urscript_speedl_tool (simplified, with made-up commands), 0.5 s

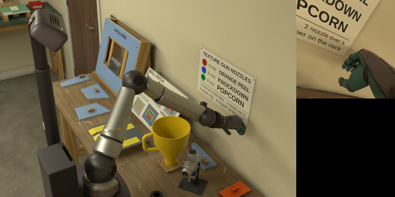R 404 1051 1400, 26 92 28, 90 -34 27, 25, tips 15 27 124, 21 67 125, 4 67 125, -13 68 122, -27 70 109. Base. Camera 1334, 0 53 85, 100 -1 0

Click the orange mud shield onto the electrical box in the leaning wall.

speedl(in_tool([-0.151, -0.062, 0.124, 0.03, -0.12, 0.99]), a=5)
rq_move(189)
set_thumb([0.000, 0.000, 0.000])
set_index([0.000, 0.000, 0.000])
set_middle([0.000, 0.000, 0.000])
set_ring([0.000, 0.000, 0.000])
set_little([0.000, 0.000, 0.000])
set_base([0.000, 0.000, 0.000])
